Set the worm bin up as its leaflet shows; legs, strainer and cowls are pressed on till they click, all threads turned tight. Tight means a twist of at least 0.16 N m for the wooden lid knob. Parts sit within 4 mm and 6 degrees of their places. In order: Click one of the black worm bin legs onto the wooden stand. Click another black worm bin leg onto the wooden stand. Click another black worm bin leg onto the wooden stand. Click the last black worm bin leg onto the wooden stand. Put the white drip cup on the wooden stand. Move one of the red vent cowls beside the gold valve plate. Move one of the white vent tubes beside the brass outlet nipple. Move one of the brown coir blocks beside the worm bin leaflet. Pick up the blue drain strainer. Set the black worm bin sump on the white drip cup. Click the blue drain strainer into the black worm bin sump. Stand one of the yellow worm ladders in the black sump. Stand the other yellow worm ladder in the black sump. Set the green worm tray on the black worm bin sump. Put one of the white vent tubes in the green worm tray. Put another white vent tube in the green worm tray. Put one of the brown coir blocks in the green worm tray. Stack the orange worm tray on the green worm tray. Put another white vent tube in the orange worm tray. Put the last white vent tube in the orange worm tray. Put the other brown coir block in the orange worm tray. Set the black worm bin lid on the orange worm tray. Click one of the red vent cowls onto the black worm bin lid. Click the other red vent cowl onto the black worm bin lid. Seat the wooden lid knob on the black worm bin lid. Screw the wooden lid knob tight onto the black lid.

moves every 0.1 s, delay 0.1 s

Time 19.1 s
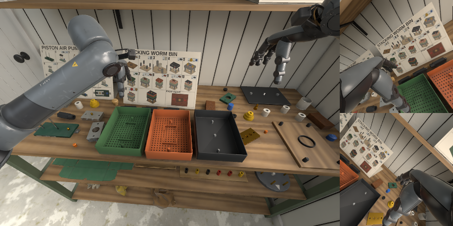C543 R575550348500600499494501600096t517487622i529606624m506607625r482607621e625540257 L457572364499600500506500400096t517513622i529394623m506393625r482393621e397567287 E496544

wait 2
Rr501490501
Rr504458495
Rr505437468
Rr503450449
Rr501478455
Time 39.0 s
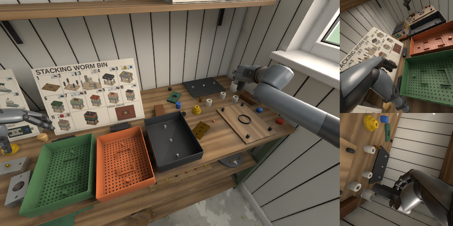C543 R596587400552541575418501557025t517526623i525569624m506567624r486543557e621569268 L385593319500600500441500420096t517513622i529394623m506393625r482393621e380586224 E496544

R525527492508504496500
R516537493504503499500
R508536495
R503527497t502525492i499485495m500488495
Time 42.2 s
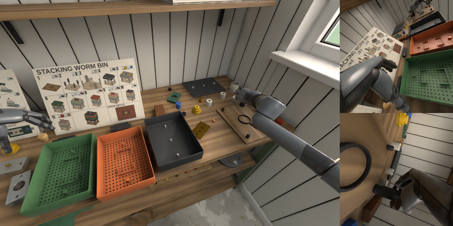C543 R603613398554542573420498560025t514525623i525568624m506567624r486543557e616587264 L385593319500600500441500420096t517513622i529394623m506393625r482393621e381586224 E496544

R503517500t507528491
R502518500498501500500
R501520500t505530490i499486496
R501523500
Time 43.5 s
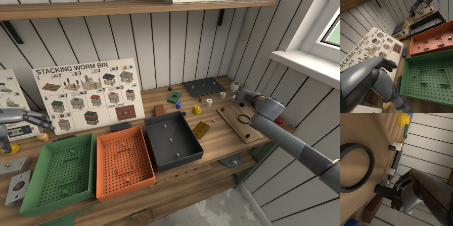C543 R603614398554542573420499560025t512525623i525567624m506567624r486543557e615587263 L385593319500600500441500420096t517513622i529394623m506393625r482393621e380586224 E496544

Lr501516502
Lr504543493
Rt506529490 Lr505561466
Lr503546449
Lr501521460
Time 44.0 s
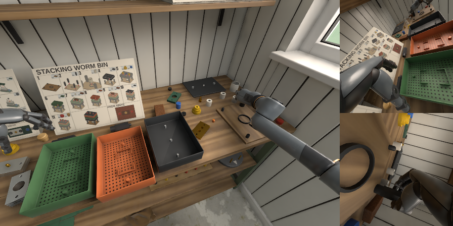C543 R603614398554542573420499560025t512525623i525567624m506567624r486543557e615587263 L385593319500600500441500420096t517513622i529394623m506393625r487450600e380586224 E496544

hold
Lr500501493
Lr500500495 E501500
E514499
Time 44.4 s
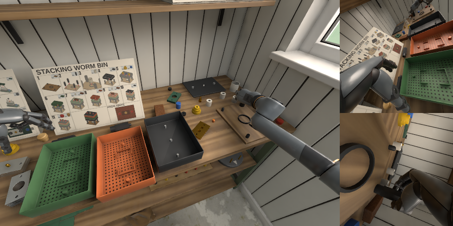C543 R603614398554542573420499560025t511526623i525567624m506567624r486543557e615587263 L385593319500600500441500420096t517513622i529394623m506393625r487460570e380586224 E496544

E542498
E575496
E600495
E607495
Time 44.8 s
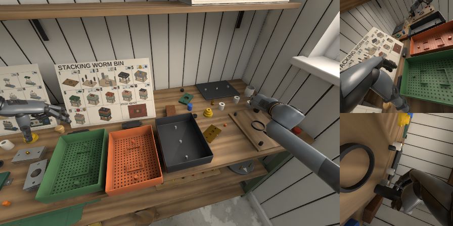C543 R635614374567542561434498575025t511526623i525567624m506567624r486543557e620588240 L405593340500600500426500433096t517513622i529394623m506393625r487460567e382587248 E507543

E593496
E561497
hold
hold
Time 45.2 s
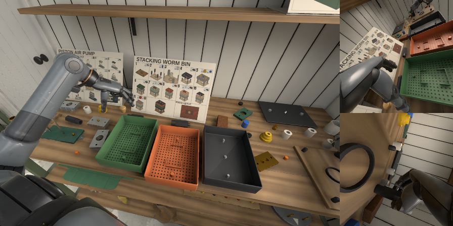C542 R679614314585542532466498594025t511526623i525567624m506567624r486543557e616588195 L453594367500600500406500465096t517513622i529394623m506393625r487460567e398587290 E529542

hold
hold
hold
hold
R500503500499501501500t504524493i499489497m500490496 L491501507496497498500t500498501i500502501m500502500
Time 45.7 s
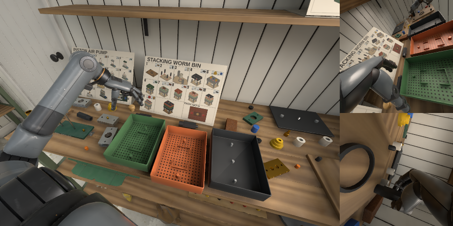C541 R680614312585542530467498594025t511526623i525567624m506567624r486543557e616588193 L455594368500600499406500466096t517513622i529394623m506393625r487460567e398587291 E530542

R500502500t501509498i500496499m500496499 L480503515492494496500t500493502i499507501m500508500
Rt500499500i500501500m500501500 L467505523488490495500t500489502i499511501m500512500
R500500500499500500500t500499500 L457507527486487494500t500489501i499512500m500512500
R498488497499500501500t501499500i500502500m500502500 L451509525487485494500t500488500i499511500m500512500
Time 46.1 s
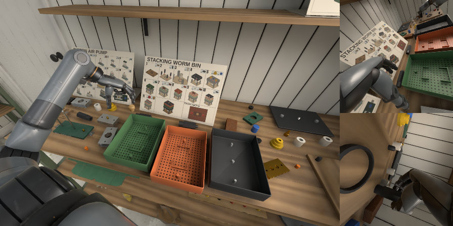C542 R680614312585543530468499595029t511523623i526569624m506568625r486543557e616587193 L442595376509598484412500453080t517502624i528406625m506405625r487460567e399584295 E530542

R493473493500500502500t501499500i500502500m500502500 L448511522489484494500t500490500i499512500m500512500
R483460485501499504500t501495500i500505500m500505500r500500501 L447512518492483495500t500490500i499512500m500512500
R473455476502499507500t503492500i501507500m500507499r500499505 L444513514495483497500t500497500i500501500m500501500
R466457471502499510500t504494500i500505500 L444514511497483498500t500487499i500504500m500505499r500499498
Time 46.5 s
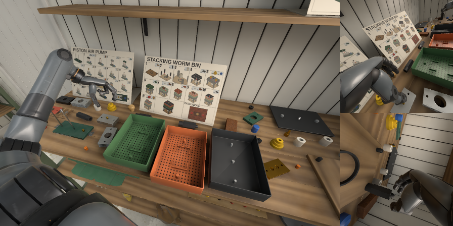C542 R673600306582548531467496594039t513519623i526574624m506574625r487543558e618574183 L420600383522594475426500433056t517491624i527418625m506417625r487460567e399582297 E530542

R465463471502498511500m500503500r500499505 L445516510498482499500t500498500m500504500r500499500
R469471475501498509500t502500500r500499505 L446517508499482500500t500497500m500504500
R474477479501499508500r500499504 L447517506500484501500t500493499i500505499m500504499r500501500
R478480482501499507500r500499503 L451518504501485501500t501481497i499509499m500508498r500500497
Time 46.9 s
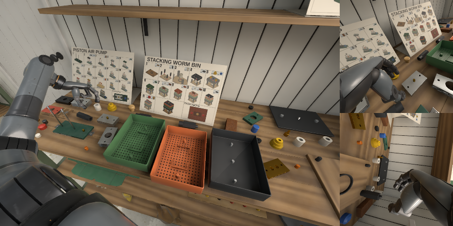C542 R660587295574557534466489593044t516516623i526576624m506577625r487541565e615555169 L396607387530593479445499416046t517485624i526422625m506421624r487459567e398579298 E530542

R481482484501499506500 L457518503501487502500t500501500i500499500m500500501r500501500
R482482484501499506500 L468517501501490502500r500500501
R483482482501499507500 L479514501502494502500
R481480479501499508500 L489509500501497502500m500498500
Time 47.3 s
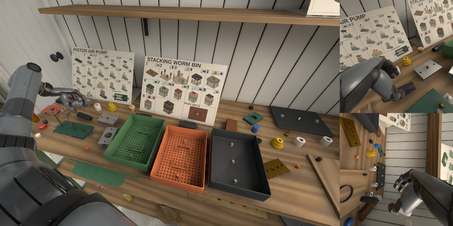C542 R650578287567564537465483592044t516516623i526576624m506577625r487540566e610551161 L381615388532594486459500409047t517485624i526421625m506422625r487460567e398578298 E530542

R479478477501499509500
R479477476502499509500
R479476475502499510500
R480476475502499510500
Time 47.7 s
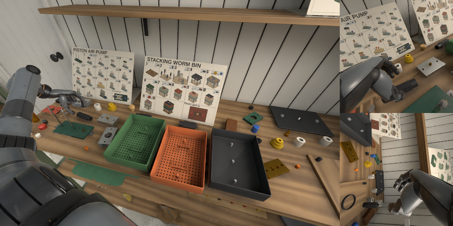C542 R641569278558571540466476591044t516516623i526576624m506577625r487540566e603556152 L381615388531594486459500409048t517485624i526421625m506421625r487460567e398579298 E530542

R482476474502499511500
R483475473502499512500
R484475471502498513500
R487475469502498515500
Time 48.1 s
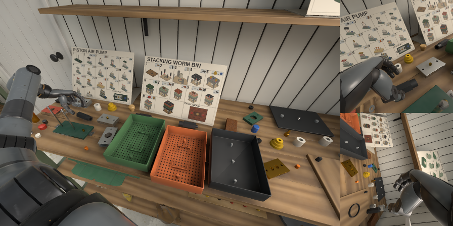C542 R633559267545578544468468589044t516516623i526576624m506577625r487540566e597564147 L381615388531594486459500409048t517485624i526421625m506421625r487460567e398579298 E530542

R490473467503498517500
R496473464504497521500
R503474461505496524500e497514502
R511478461505495525500e500508503
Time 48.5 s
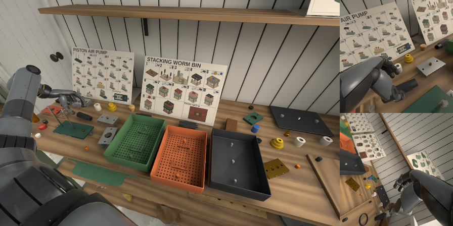C542 R629548252519584550476455586044t516516623i526576624m506577625r487540566e594572147 L381615388531594486459500409048t517485624i526421625m506421625r487460567e398579298 E530542

R517484464504496524500
R518490471504497520500
R514494480503497515500
R508497490501498508500
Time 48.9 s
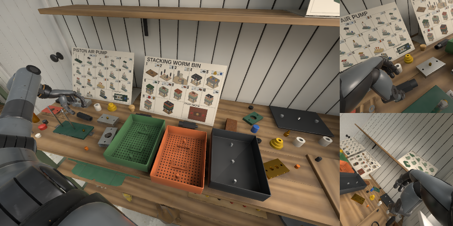C541 R634544240492583555486444582044t516516623i526576624m506577625r487540566e595574148 L381615388531594486459500409048t517485624i526421625m506421625r487460567e398579298 E530542

R503499497500500503500
hold
hold
L499513501
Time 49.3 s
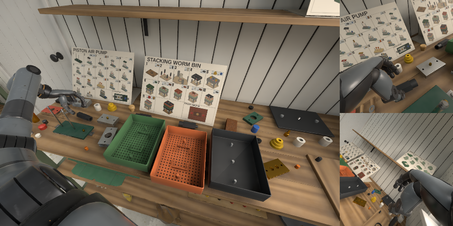C542 R635543240490583555487444582044t516516623i526576624m506577625r487540566e595574149 L381616388531594486459500409048t517485624i526421625m506421625r487460567e398579298 E530542

L498525501
L498527501501499499500
L498521501
L499514500500500500500
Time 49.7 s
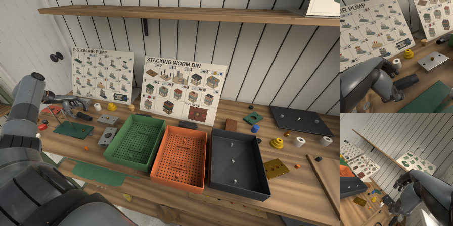C542 R635543239490583555487444582044t516516623i526576624m506577625r487540566e595574148 L380625389532594487460501409048t517486624i526421625m506421625r487460567e400581299 E530542

L500508500
hold
L500501500
hold
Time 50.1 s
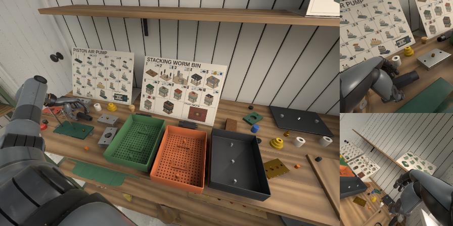C541 R635543240490583555487444582044t516516623i526576624m506577625r487540566e595574149 L380627389532594486459500409048t517486624i526421625m506421624r487460567e401581301 E530542

hold
Lt500494500i500505500m500505500
hold
Li500505500m500505500
Lt500496500i500505500m500505500
Lt500496500i500505500m500505500
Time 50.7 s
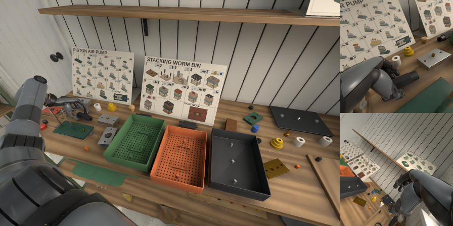C542 R635543240490583555487444582044t516516623i526576624m506577625r487540566e595574149 L380627389532594486459501409037t517480624i526427625m506426624r487460567e401581300 E530542

Lt500496500i500505500m500505500
Lt500496500i500505500m500505500
Lt500501500i500499500m500505500
Li500499500m500502500
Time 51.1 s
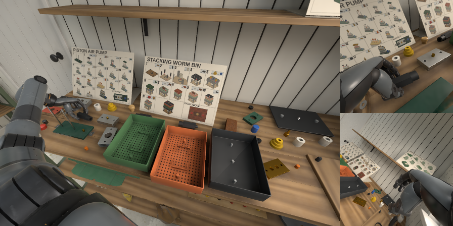C541 R635543240490583555487444582044t516516623i526576624m506577625r487540566e595574149 L380627389532594486459500409030t517478624i526430625m506432625r487460567e401581300 E530542

Lt501487497i499506498m500504498r500500499
Lt502474493i499513497m500508497r500500497
Lt503467489i499516496m500513495
Li499516496r500500497
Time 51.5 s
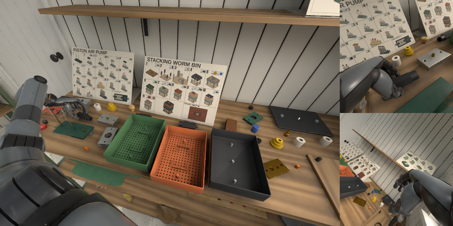C542 R635543240490583555487444582044t516516623i526576624m506577625r487540566e595574149 L380627389532594486459500409027t517475623i526431624m506432624r487460565e401581300 E530542

Lt502477493i499514496m500511496r500500497
Lt502480495i499513497m500510497r500500497
Lr500500497
Lt502480494r500500497
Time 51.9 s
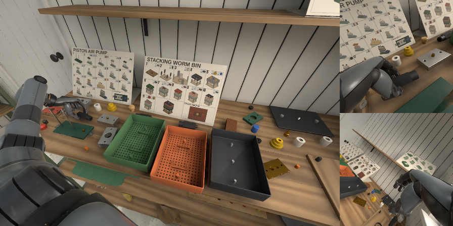C541 R635543240490583555487444582044t516516623i526576624m506577625r487540566e595574149 L380627389532594486459500409027t517475623i526431625m506432624r487460561e401581301 E530542

L502493499501501500500t503475492i499515496m500512495
L506481498t502479494i499512497m500510496r500499498e491500488
L515470496504503499500
L526465492507507498500r500499499
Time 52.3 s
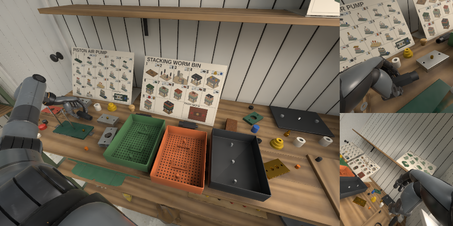C542 R635543239490583555487444582044t516516623i526576624m506577625r487540566e596573148 L382622388532594487458502409027t517475623i526431625m506432624r487459558e398582295 E530542

L536466488509510497500t503478493i499513496r500499499
L544469486511512496500t503475492i499515496m500512496r500499499
L551472484513513495500t503472490i499516495m500513494r500499499
L554475483514514494500t504471489i499517495m500514494
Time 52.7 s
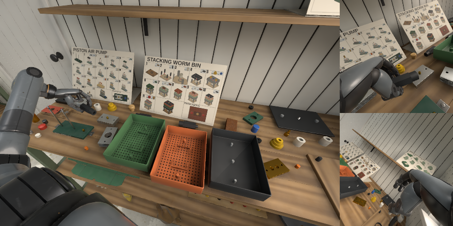C542 R635543240490583555487444582044t516516623i526576624m506577625r487540566e596573149 L399608383534594497445517418026t517475623i526431625m506432624r487458557e396590284 E530542

L556476483515515494500t504471490
L557479483515515494500
L558483482515516494500
L559486483515516494500e513519491
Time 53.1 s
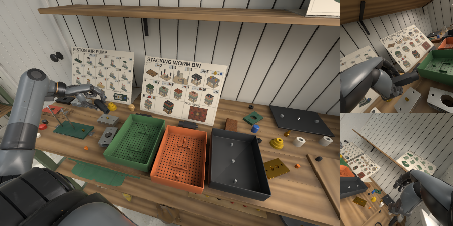C541 R635543240490583555487444582044t516516623i526576624m506577625r487540566e595573149 L423598376541591509431537438026t517474623i526431625m506432624r486457556e401600278 E530542

L557490484515515495500
L553494484514515495500
L544496487511512495500
L533498491508509496500
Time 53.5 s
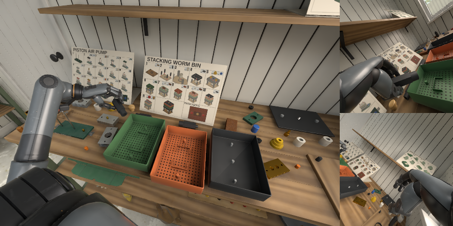C541 R635543240490583555487444582044t516516623i526576624m506577625r487540566e595573149 L447594369550585518423553464026t517474623i526431625m506432624r486457556e407607275 E530542

L521499495506506497500t503474492i499515496m500512496
L509499498t503480495i499512497m500509497
hold
Lt503480494
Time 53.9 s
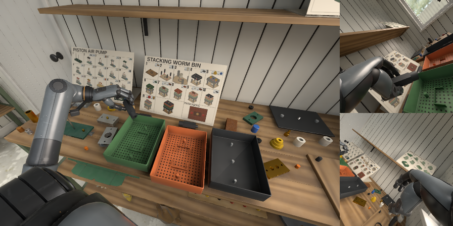C542 R635543240490583555487444582044t516516623i526576624m506577625r487540566e595573149 L455594367554582520423557473026t517475623i526431625m506432624r486457556e409609275 E530542

hold
R500498500e499496499 L500498500
R500492500e499490499 L500492500e499491500
R500484500e500484499 L500485499e499484500
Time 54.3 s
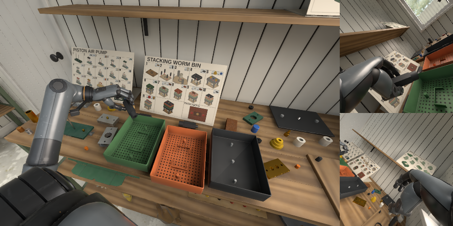C542 R635543239490583555487444582044t516516623i526576624m506577625r487540566e595572148 L455594367554582520423557473026t517474623i526431625m506432624r486457556e409608275 E530542

R500477499e501480501 L499478499e499480501
R500474499e502477501 L499474500e499478503
R500477500e501479500 L500477500e500479502
R500481500e500481500 L500480500e500480501
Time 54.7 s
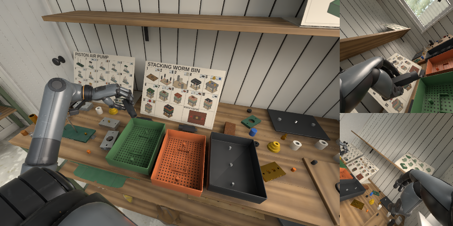C541 R635541239490583555487444582044t516516623i526576624m506577625r487540566e596571149 L455592367554582520423557473026t517474623i526431625m506432624r486457556e408607276 E530542

R500481500e499481500 L500481500e500480500
R500481500e499481500 L500481500e500480500
R500482500e499481499 L500483500e501480499
R500488500e497485499 L500488500e501483498
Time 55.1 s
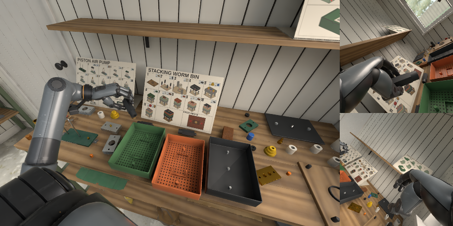C542 R635542239490583555487444582044t516516623i526576624m506577625r487540566e596571149 L455593367554582520423557473026t517474623i526431625m506432624r486457556e409607275 E530542

Re497493499 Le501492499
hold
hold
hold
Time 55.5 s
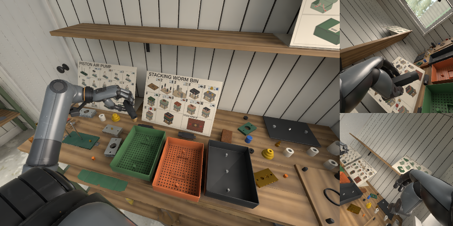C542 R635543239490583555487444582044t516516623i526576624m506577625r487540566e595573148 L455594367554582520423557472026t517474623i526431625m506432624r486457556e409609275 E530542

hold
B500500497
B500500489
B500500474
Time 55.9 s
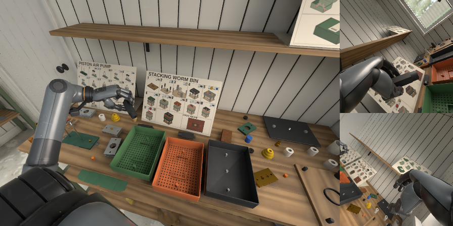C542 R635543239490583555487444582044t516516623i526576624m506577625r487540566e595573148 L455594367554582520423557472026t517474623i526431625m506432624r486457556e409609275 E530542

R500500499 L501500500 B500500458
R501500498 B500500445
L502499499 B500500436
R500500498 B500500430
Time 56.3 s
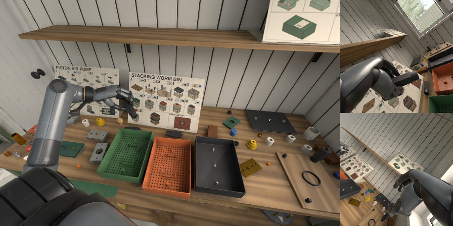C542 R635543239490583555487444582044t516516623i526576624m506577625r487540566e597573151 L455594367554582520423557473026t517474623i526431625m506432624r486457556e407609273 E530542

L501500500500501500500 B500500426
B500500426
B500500431
B500500438
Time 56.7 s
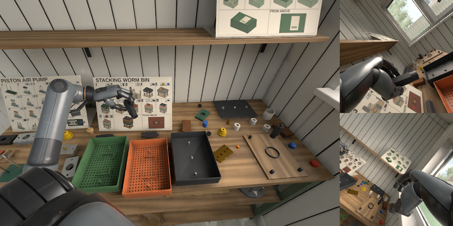C542 R635543239490583555487444582044t516516623i526576624m506577625r487540566e595573148 L455594367554582519423557473026t517474623i526431625m506432624r486457556e409609275 E530542

R500500500 B500500448
B500500460
L498500500 B500500473
R500499502 L498500500500499500500 B500500489
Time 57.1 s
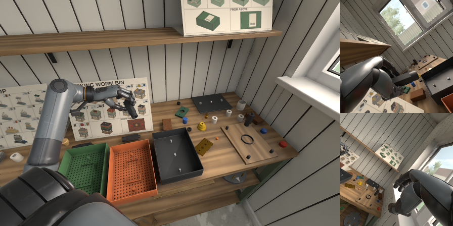C541 R635543239490583556487444582044t516516623i526576624m506577625r487540566e595573148 L455594367554582519423557473026t517474623i526431625m506432624r486457556e409608276 E530542

L498500500
R499500502
Lt502480494i499513496m500510496
hold
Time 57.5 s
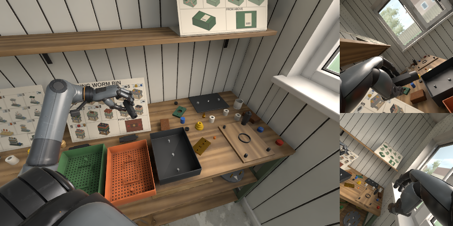C542 R635543240490583555487444582044t516516623i526576624m506577625r487540566e595573148 L455594367554582520423557473026t517475623i526431625m506432624r486457556e409609275 E530542

hold
hold
L514500501504502501500
L531501503509505502500
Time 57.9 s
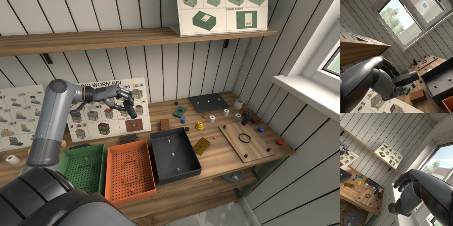C541 R635543240490583555487444582044t516516623i526576624m506577625r487540566e595573148 L457594367554582521422558475026t517475623i525431624m506433624r486457556e410609275 E530542

L547502505513507503500
L558502506516509504500
L562503506517510505500t502477493i499514496m500511496
L563505506518510504500t503474492i499515496m500512496
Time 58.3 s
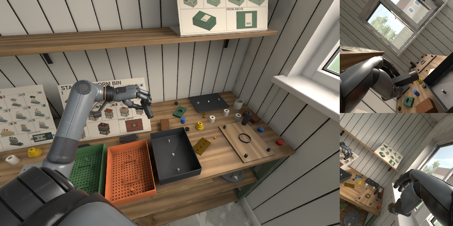C542 R635543240490583555487444582044t516516623i526576624m506577625r487540566e595573148 L480596370552579531417556498026t517475623i525431624m506433624r486457556e415611282 E530542

L562507506518509504500t503471490i499517495m500513495
L562508506518510504500
L562510506518510504500
L562512506518510503500
